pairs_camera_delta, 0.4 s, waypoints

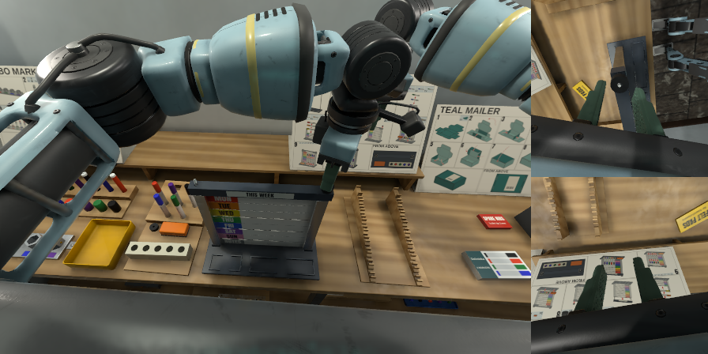R 235 -126 527, 0 67 74, -100 6 -5, 36. L 124 -1 418, 0 67 74, -45 66 -60, 36. Base. Head 4 48. Camera 627, 0 -67 -74

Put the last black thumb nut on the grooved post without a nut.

R: position x=+0 y=+0 z=+0 | L: position x=-52 y=-21 z=+11 rotation rx=-0.4 ry=-7.5 rz=-10.3 | base forward=+0 left=+0 turn_left=+0.0
